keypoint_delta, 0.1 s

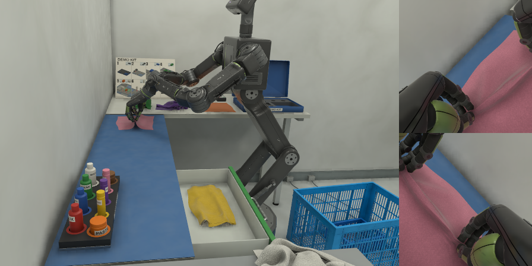R -318 489 1763, -1 100 0, -92 -1 -39, 0, tips 16 43 122, 21 57 125, 4 57 124, -13 53 121, -28 55 109. L -306 475 1596, 0 100 0, 100 0 -4, 0, tips 15 -42 123, 20 -56 125, 4 -56 124, -13 -51 122, -28 -53 110. Base. Camera 1321, 2 32 95, 100 -5 0

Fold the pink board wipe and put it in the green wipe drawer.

R498488499t500502499i499497498m500500500r500500500l500500500 L500493501t500495499i500506498m500501500r500500500l500500500 B500500500
